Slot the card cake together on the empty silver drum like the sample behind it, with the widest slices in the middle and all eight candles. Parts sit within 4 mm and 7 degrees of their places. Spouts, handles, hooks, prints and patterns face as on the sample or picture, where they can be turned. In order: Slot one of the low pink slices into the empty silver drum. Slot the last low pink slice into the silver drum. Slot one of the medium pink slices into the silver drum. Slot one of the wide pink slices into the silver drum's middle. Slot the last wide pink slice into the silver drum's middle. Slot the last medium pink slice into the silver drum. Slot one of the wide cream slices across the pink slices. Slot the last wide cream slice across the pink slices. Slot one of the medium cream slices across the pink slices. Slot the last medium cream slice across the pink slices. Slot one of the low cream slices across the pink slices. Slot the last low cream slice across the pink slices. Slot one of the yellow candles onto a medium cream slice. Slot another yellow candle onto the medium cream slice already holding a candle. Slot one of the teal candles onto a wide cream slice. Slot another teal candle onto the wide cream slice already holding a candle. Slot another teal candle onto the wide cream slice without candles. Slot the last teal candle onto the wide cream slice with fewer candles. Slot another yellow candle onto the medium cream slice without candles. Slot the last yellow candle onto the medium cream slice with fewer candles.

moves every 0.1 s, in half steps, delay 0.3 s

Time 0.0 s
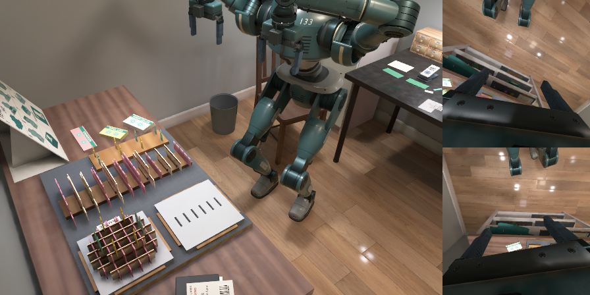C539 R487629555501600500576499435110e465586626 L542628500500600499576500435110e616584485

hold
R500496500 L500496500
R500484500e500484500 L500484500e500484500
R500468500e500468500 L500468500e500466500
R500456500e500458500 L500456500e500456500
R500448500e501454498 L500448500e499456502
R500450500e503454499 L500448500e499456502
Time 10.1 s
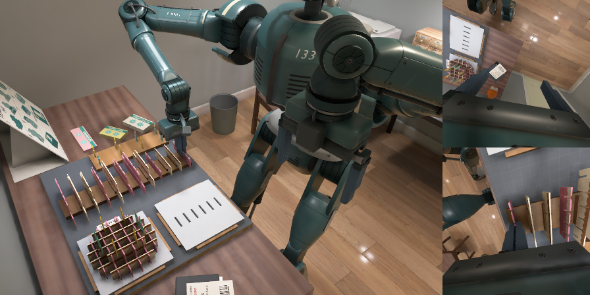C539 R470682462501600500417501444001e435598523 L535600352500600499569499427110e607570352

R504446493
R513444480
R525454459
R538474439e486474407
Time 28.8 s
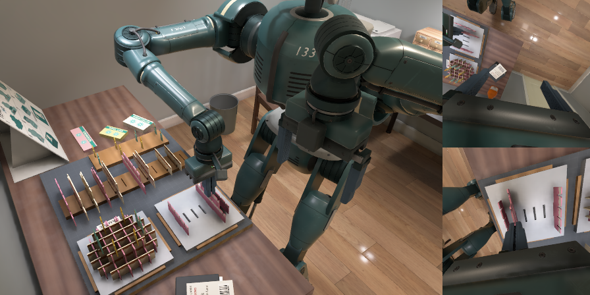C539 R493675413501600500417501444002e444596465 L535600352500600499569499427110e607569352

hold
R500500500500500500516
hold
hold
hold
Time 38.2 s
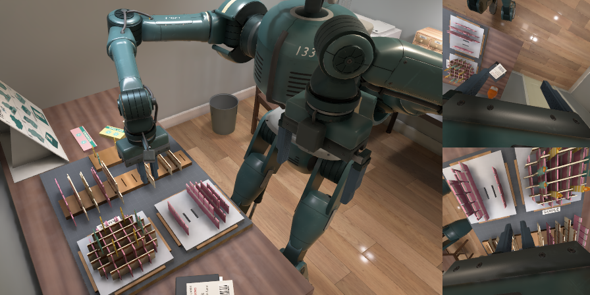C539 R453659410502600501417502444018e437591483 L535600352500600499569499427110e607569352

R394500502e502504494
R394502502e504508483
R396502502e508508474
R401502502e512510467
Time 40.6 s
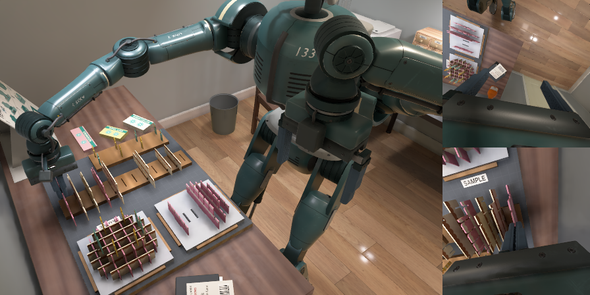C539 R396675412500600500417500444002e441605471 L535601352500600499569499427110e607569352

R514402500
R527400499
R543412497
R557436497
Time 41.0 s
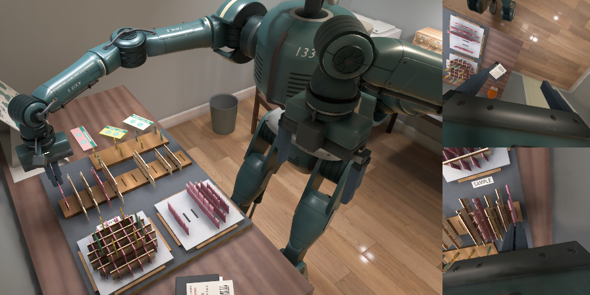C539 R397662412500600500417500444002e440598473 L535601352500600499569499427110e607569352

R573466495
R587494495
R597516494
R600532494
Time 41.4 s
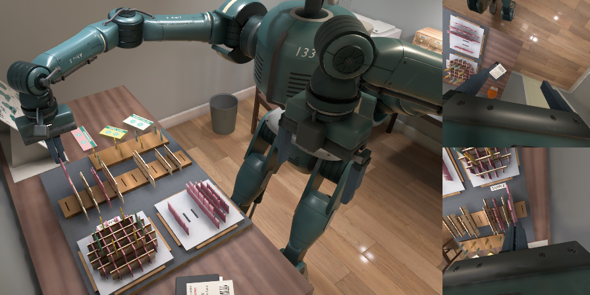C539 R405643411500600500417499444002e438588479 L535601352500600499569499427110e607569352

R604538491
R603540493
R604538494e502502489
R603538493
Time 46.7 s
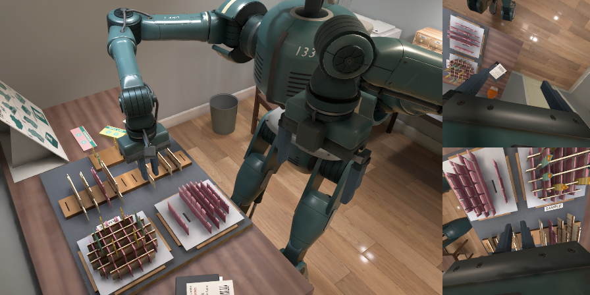C539 R453660415502600500417501444018e435592487 L535600352500600499569499427110e607569352

R403506528
R418518523
R440532518
R465544510
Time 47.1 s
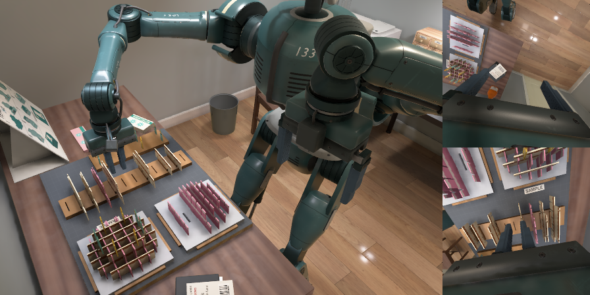C539 R431661421501600500417501444018e434592495 L535600352500600499569499427110e607569352

R483552503
R496546499
R500536500
R500522500
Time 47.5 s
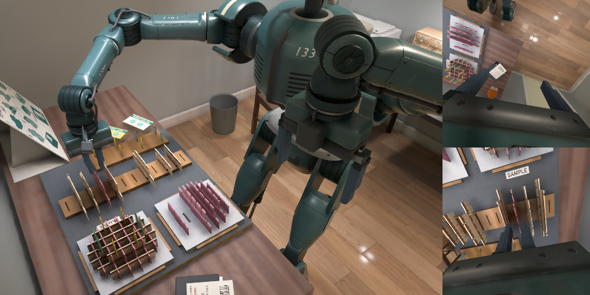C539 R417667426500600500417500444018e433596497 L535600352500600499569499427110e607569352

hold
hold
hold
R500500500498500499482
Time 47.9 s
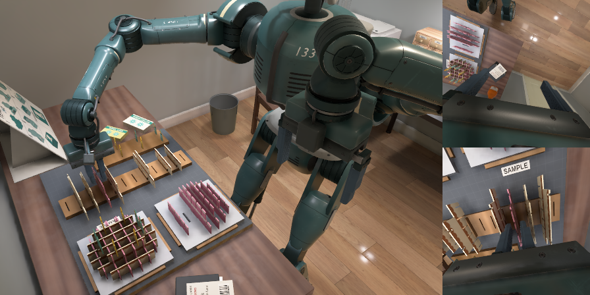C539 R416675426500600500417500444018e434600496 L535600352500600499569499427110e607569352

hold
R500500500500500500500
hold
hold
hold
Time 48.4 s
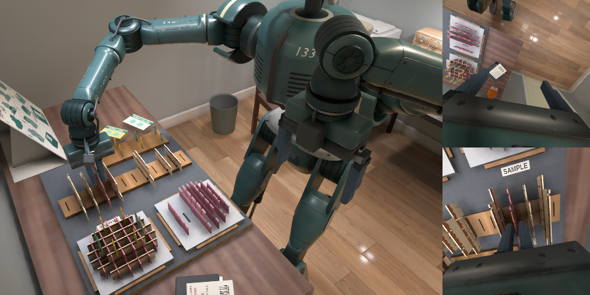C539 R416675426500600500417500444008e433600496 L535600352500600499569499427110e607569352

R500494500
R500482500
R502464501
R503442499
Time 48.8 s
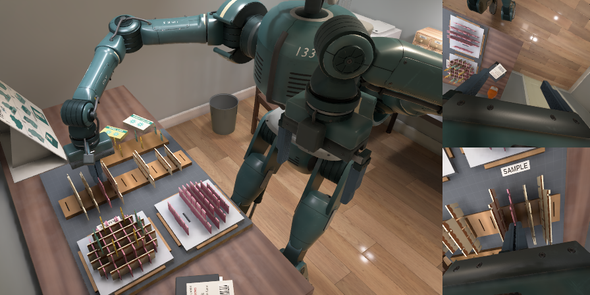C539 R416675426500600500417500444002e434600496 L535600352500600499569499427110e607569352

R510426495
R525422490
R544430483e504460498
R565450478
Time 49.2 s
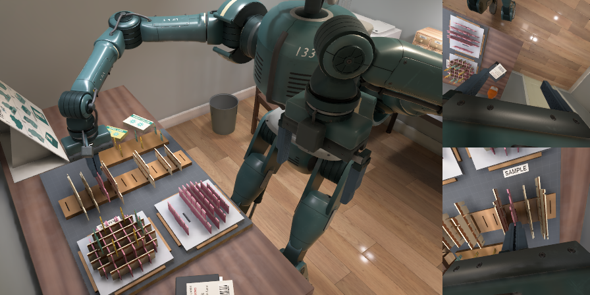C539 R416668425500600500417500444002e433597498 L535600352500600499569499427110e607569352

R581470471
R590494465
R593508463
R595516464
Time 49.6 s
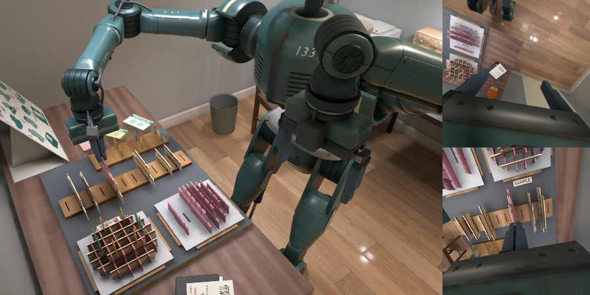C539 R426653422500600500417500444002e434589497 L535600352500600499569499427110e607569352

R593516463500500500500
R595518464
R594520466
R591526466e522504438
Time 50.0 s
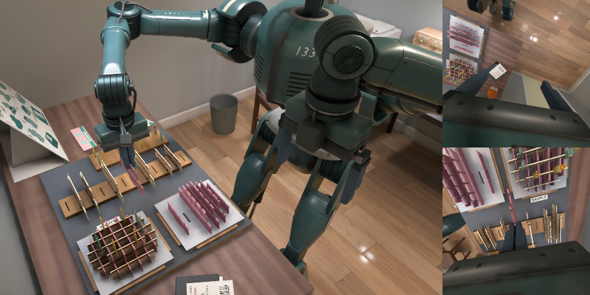C539 R446653415500600500417500444002e435589489 L535601352500600499569499427110e607569352

R584536466e524510437
R571550472e523522443
R549556480e518530457
R525550490e512524474
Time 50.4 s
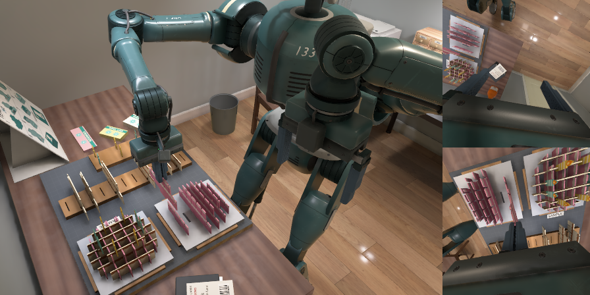C539 R466658407500600500417500444002e439590476 L535600352500600499569499427110e607569352

R508536498
R501516498
R500504500
hold
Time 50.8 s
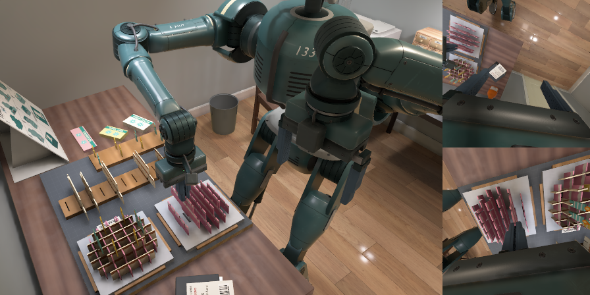C539 R478669403500600501417500444002e443595467 L535601352500600499569499427110e607569352

hold
R500502500501500498500
R499506502
R500512500
R500514500
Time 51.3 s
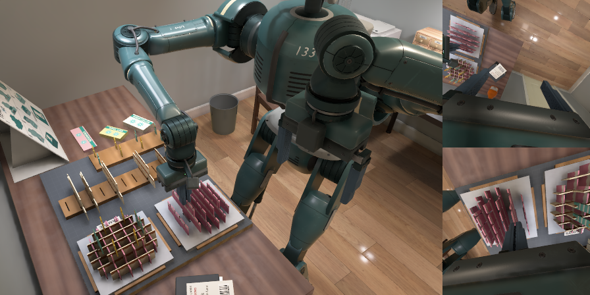C539 R478671402500600500417500444002e443596466 L535600352500600499569499427110e607569352

R500514500
R500512500
R500512500
R500510500
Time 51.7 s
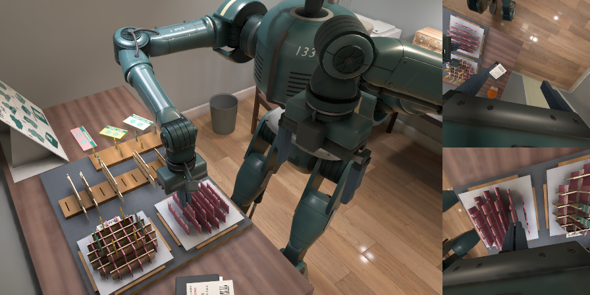C539 R478673403501600501417501444002e443597466 L535600352500600499569499427110e607569352

R500506500
hold
hold
R500500500500500500500
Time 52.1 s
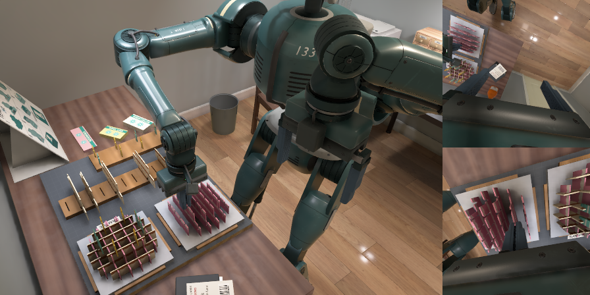C539 R478675403501600500417501444002e443598466 L535600352500600499569499427110e607569352

hold
hold
hold
R500500500500500500516
hold
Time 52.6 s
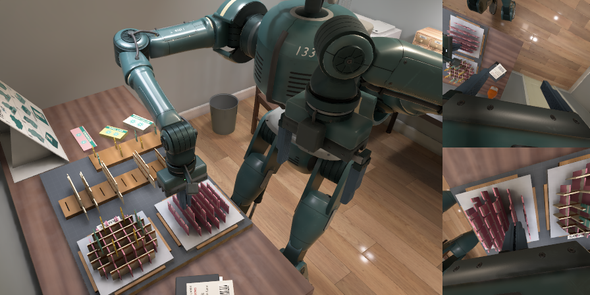C539 R478675402501600500417501444002e443598466 L535601352500600499569499427110e607569352

hold
hold
hold
hold
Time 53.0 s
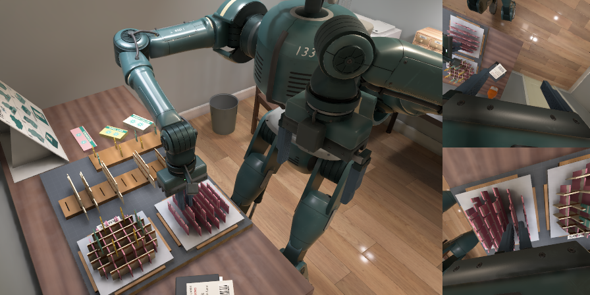C539 R478675402501600500417501444015e443598466 L535600352500600499569499427110e607569352

R500496500
R500482500
R499464502
R498444503
R491436506
R477444514
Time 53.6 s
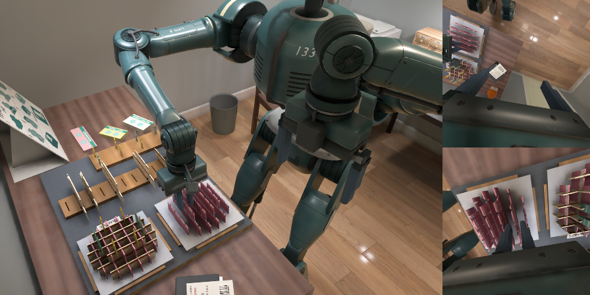C539 R478674403501600500417501444018e443597466 L535600352500600499569499427110e607569352

R458460525
R439480539
R425496549
R416500552
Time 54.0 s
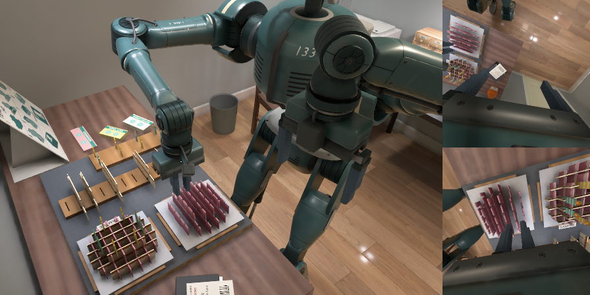C539 R475661404501600500417501444018e441591470 L535600352500600499569499427110e607569352

R413500553
R412502555e486500569
R412502555e490500567
R413500553e493500565
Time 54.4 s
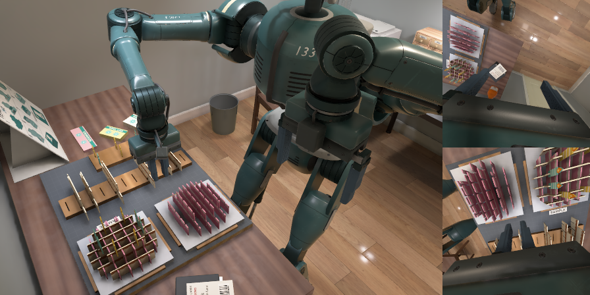C539 R460659414501600500417501444018e436591484 L535600352500600499569499427110e607569352

R412500555
R413500553
R417502551
R426508547
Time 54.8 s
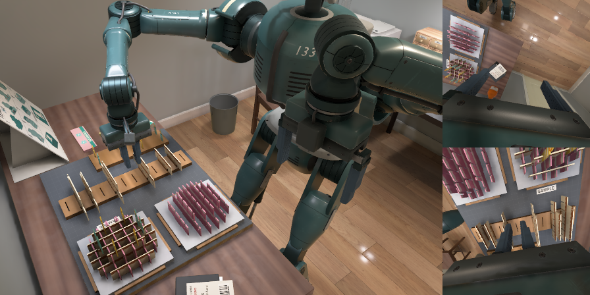C539 R440659426501600500417501444018e434591500 L535601352500600499569499427110e607569352

R439520539
R456542526
R473558516
R487560506
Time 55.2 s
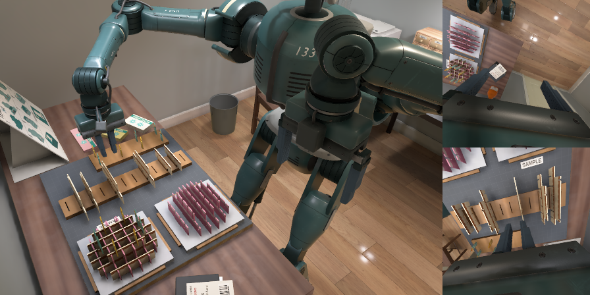C539 R422660437501600500417501444018e434593510 L535600352500600499569499427110e607569352

R496550502
R500540500e501510496
R501528498499500502500e499504494
R501514498
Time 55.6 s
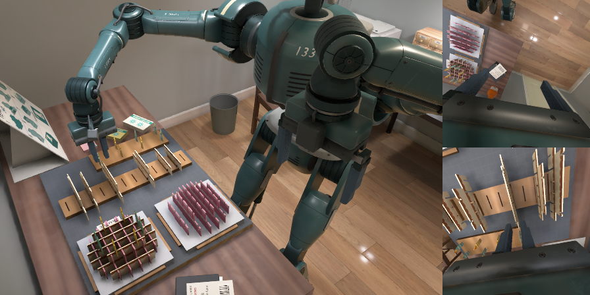C539 R416670441501600500417501444018e433597512 L535600352500600499569499427110e607569352

hold
hold
R500498500500500500482
hold
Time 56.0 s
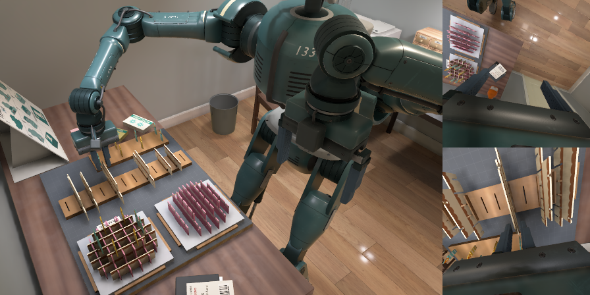C539 R416677441500600500417500444018e433599510 L535600352500600499569499427110e607569352

R500500500
hold
R500500500
R500488500
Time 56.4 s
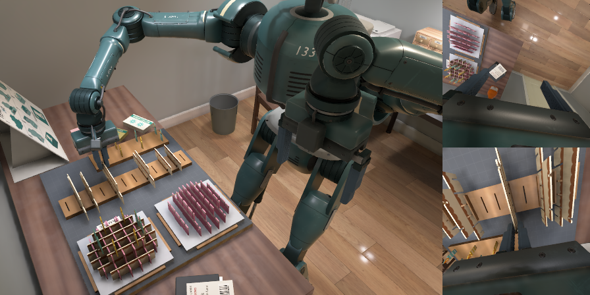C539 R416677441500600500417500444004e433599511 L535601352500600499569499427110e607569352

R500470500
R504450498500496500500
R509438494500492500500
R519438486500482500500
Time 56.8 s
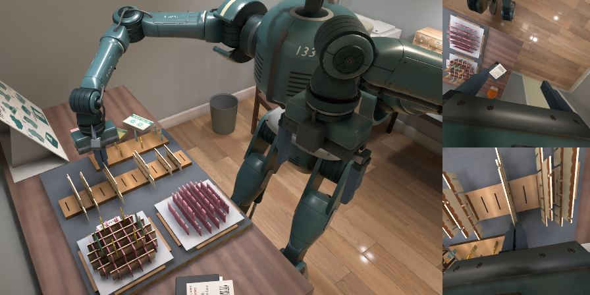C539 R416676441500600500417500444002e433599511 L535601352500600499569499427110e607569352

R531448478500468500500
R543460471500462500500
R549472465500460500500
R552484465501462498500
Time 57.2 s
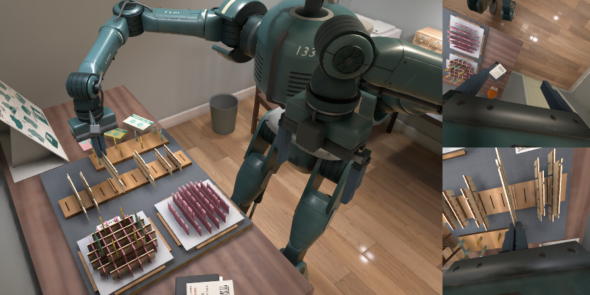C539 R418664439500600499421500438002e434594512 L535600352500600499569499427110e607569352

R554490461501462498500e500488460
R554496461500462500500
R554500461500460500500
R554502461500460500500
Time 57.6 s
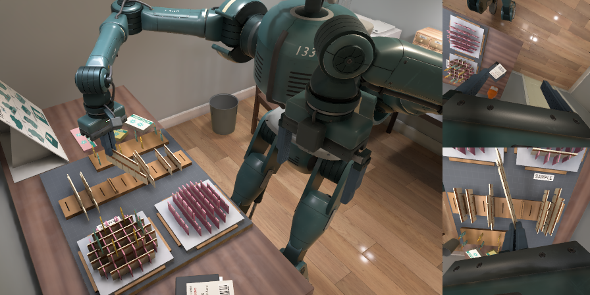C539 R428657432500600500443500418002e433592507 L535600352500600499569499427110e607569352

R554502461500462500500
R554500461498462499500
R554500461498462499500
R554502461500462500500
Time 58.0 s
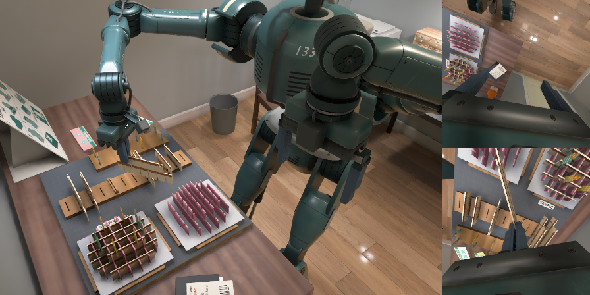C539 R440657424500600500469500405002e434591498 L535600352500600499569499427110e607569352

R557502461500462500500
R556500462500462500500
R554500461500460500500e517492449
R554502461500460500500
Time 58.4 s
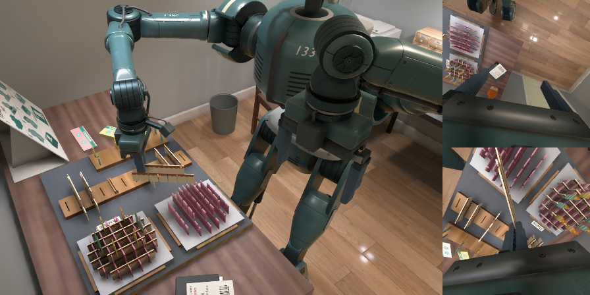C539 R452657415500600500498500400002e435591488 L535600352500600499569499427110e607569352

R555502460500462500500
R554504461498462499500
R553506463498462499500
R541512470500470500500
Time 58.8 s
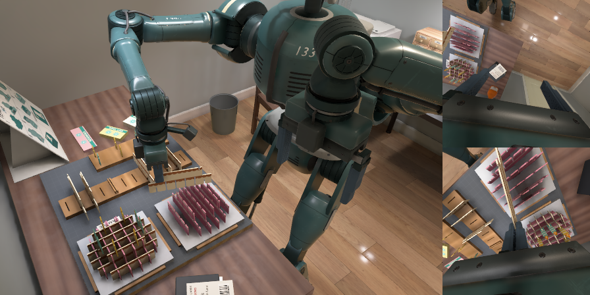C539 R464657407500600500527500404002e439590477 L535601352500600499569499427110e607569352

R528516480500478500500
R513512492
R504504498500496500500
hold
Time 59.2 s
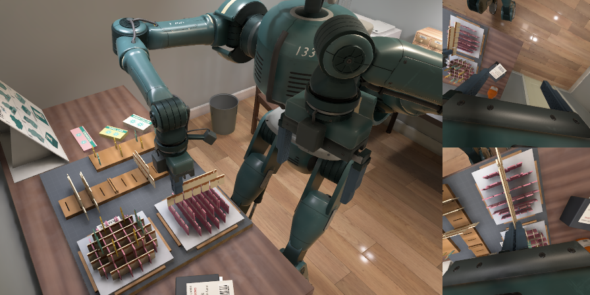C539 R475659399500600500552500414002e443592467 L535600352500600499569499427110e607569352

R500500500
hold
R499504502
R499508502
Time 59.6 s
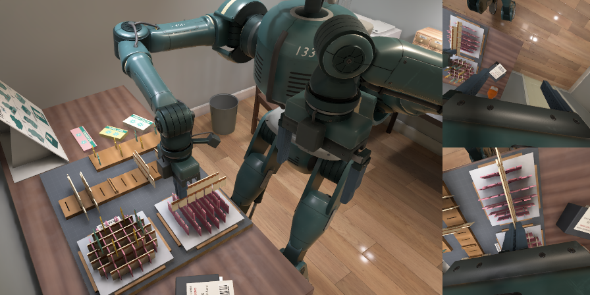C539 R477660398501600500557500418002e444593465 L535600352500600499569499427110e607569352

R500510500
R498510499
R500512500
R500512500
